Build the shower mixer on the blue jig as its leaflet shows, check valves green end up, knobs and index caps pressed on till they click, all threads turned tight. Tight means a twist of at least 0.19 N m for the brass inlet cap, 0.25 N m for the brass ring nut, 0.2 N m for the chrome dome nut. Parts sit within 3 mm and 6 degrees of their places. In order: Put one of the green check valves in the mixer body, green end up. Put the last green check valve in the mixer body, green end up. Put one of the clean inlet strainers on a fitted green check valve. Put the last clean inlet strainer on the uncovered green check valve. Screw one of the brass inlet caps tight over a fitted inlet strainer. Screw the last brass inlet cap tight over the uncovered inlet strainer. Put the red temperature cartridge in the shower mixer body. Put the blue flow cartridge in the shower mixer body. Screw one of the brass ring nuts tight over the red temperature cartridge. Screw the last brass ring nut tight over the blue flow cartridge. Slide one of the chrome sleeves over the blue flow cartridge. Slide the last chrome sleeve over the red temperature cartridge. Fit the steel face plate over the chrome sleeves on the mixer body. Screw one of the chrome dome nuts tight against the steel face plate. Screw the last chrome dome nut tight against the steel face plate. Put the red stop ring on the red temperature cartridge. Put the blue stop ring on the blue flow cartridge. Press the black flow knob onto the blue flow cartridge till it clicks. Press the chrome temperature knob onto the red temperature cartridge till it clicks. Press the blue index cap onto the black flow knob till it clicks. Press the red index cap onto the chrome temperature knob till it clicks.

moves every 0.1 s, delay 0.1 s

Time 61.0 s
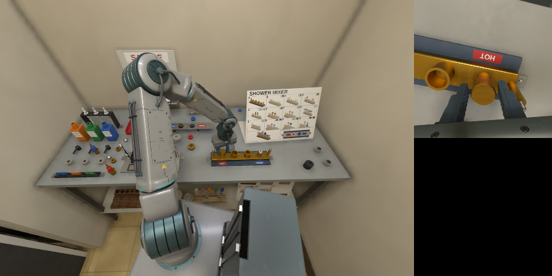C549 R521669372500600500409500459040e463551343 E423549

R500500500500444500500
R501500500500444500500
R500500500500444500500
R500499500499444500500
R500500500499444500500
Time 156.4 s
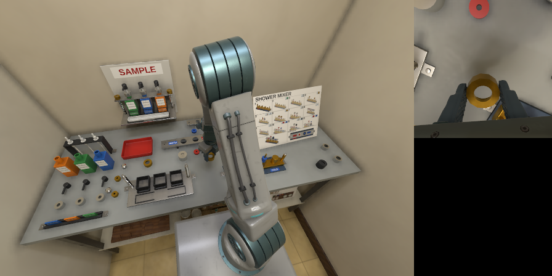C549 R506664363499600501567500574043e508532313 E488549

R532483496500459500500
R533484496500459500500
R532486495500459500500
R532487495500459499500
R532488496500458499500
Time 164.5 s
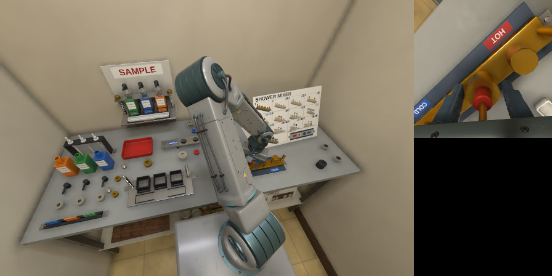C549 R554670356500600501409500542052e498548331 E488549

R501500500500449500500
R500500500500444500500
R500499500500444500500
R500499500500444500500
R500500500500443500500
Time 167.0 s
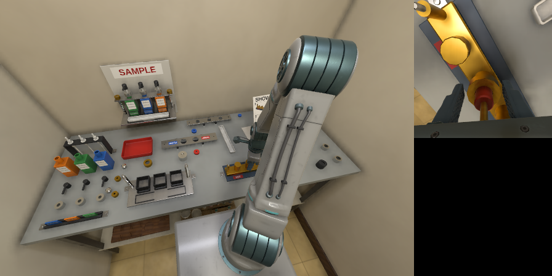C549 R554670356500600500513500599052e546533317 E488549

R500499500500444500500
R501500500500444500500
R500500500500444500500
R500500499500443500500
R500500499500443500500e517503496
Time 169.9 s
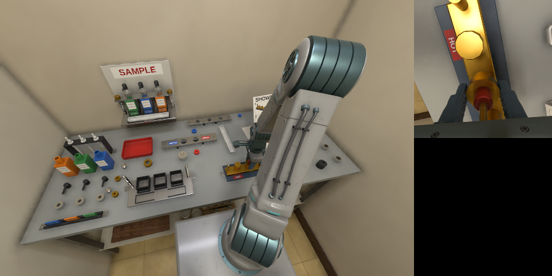C549 R554670356500600501504499600042e549533316 E488549

R501500499500556500500
R501500499500556500500e481501505
R501500499500557500500
R501500499500557500500
R500500498500556500500
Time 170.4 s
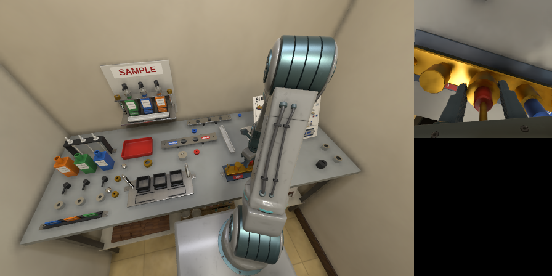C549 R554670356500600501588499548042e540533319 E488549

R500500498500556500500
R500500498500557500500
R500500498499557501500
R500500498500556501500
R500500498500556500500
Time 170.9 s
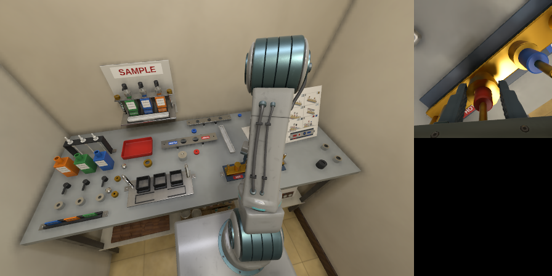C549 R554670356500600501586500450042e532533321 E488549

R500500498500557500500
R499500498500557500500
R499500498500556500500
R499500499500556500500
R499500499500556500500e477508507
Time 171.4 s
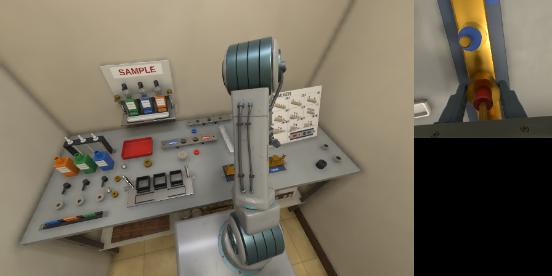C549 R554670356500600500502500400042e522536324 E488549

R499500499500557500500
R499500499500557500500
R499500499500556500500
R499501499500556500500
R499501500500556500500
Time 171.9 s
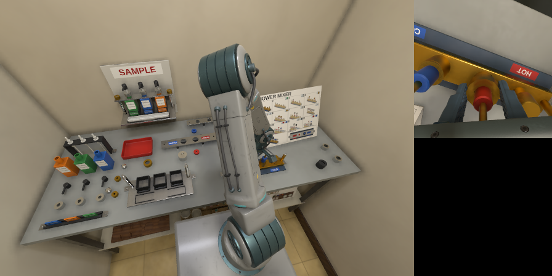C549 R554670356500600500416500446042e510540327 E488549

R499501500500557500500
R500501500500557500500e475516507
R500501500500553500500
R500500500500533500500
R500500500500513499500
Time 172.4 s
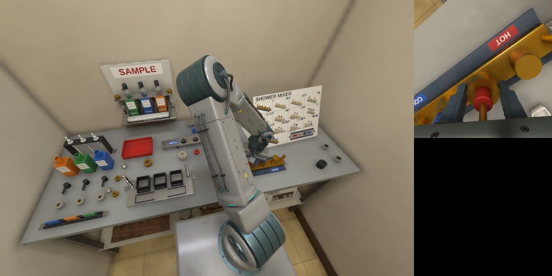C549 R554670356500600500408499540042e499547331 E488549

hold
hold
R500500500500500500510
hold
hold
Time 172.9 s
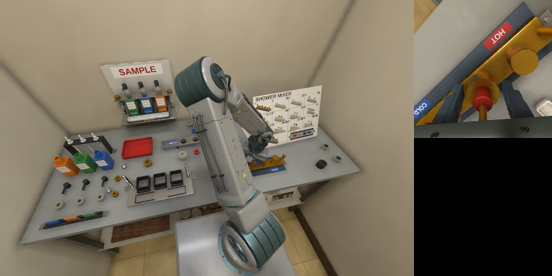C549 R554670356499600501410499544052e498548331 E488549

hold
R500500500500496499500
R501500500500477500500
R501500500500456500500
R501500500500445500500
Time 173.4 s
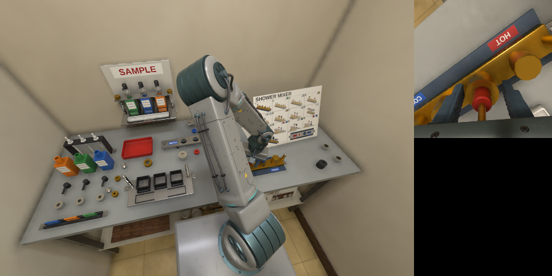C549 R554670356500600501403500524052e499547330 E488549

R500500500500444500500
R500500500500444500500
R501500500500443500500
R501500500500443500500e519490495
R500499500500444500500
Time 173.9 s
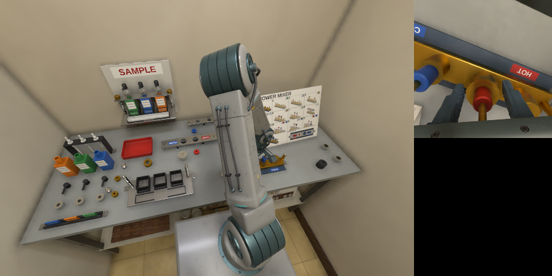C549 R554670356500600501429501429052e511540327 E488549

R499499500500444500500
R500500500500443500500
R501500500499443500500
R500500500499444500500
R500500500500444500500
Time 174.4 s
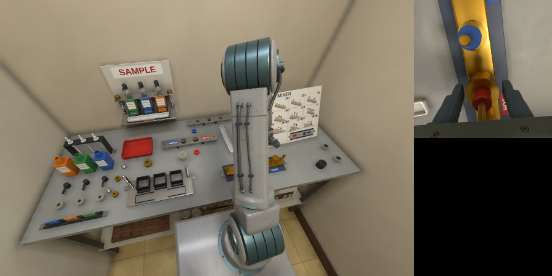C549 R554670356500600500524500403052e521536324 E488549

R500500500500444500500
R500500501500444500500
R499500500500443500500
R500499500500443500500
R500499500500444500500
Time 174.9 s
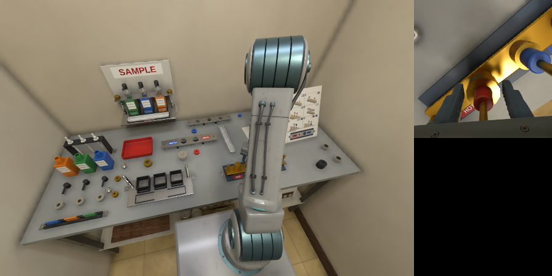C549 R554670356500600501595500470052e531534321 E488549

R500500500500444500500
R500501500500444500500
R500500500500444500500
R499500500499444500500
R499500499500444500500
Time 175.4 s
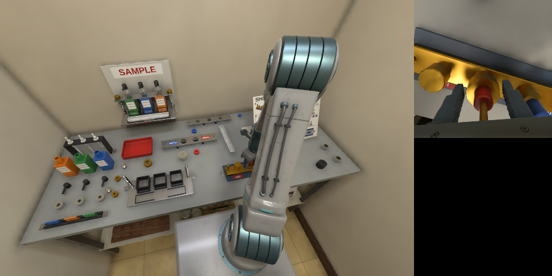C549 R554670356500600501575499566052e541533319 E488549

R500500499500444500500e514500496
R501499499500444500500
R500500500500443500500
R500500500500443500500
R500500500500444500500
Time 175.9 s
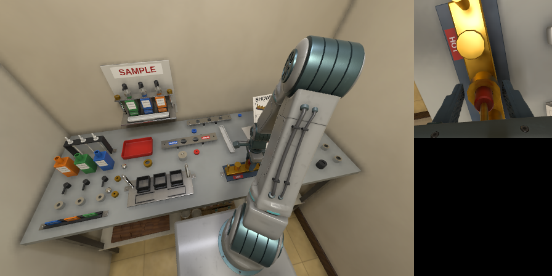C549 R554670356500600501482499598052e549533317 E488549

R500500500500444500500
R500500500500444501500
R501500499500444501500e517503496
R501500500500448500500
R499500500500466500500
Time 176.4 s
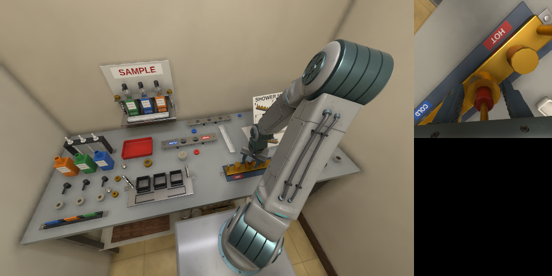C549 R554670355500600500407500537052e558534314 E488549

R500500500500487500500
hold
hold
R499500500500500500460
R500500500500500500460
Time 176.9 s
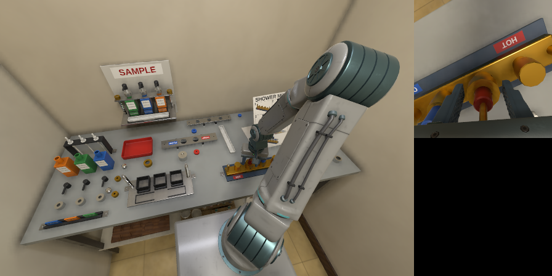C549 R554670356500600500401500517052e560535314 E488549

R500500500500500500460
R500500500500501500490
R500500500500501500490
R500500500500500500490
hold
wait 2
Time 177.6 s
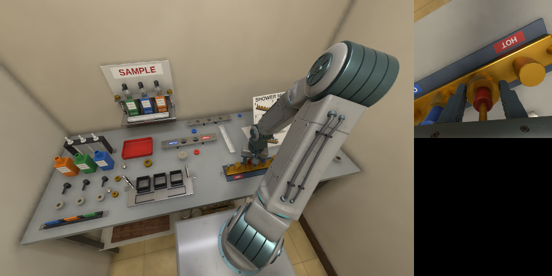C549 R554670356500600500402500517044e560535314 E488549

hold
R500500500500523500500
R500500500500546500500
R500500500500556500500
R500500500500556500500
R500500500500557500500
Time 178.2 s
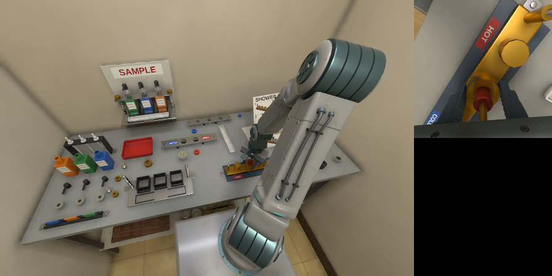C549 R554670356500600500430500571044e556534315 E488549

R500500500500557500500
R500500500500556500500
R501500500500556500500
R501500499499557500500
R501500499499557500500
